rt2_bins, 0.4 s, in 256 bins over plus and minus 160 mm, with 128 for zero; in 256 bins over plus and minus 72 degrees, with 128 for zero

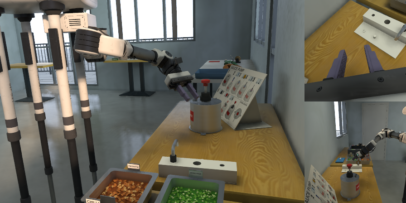R 670 -288 216, 44 -64 -63, -83 -56 -1, 38. Base. Camera 519 -1324 467, -1 97 -25, 100 0 -5

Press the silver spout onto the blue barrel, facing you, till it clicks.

0 106 79 103 128 128 100 167 128 128 128
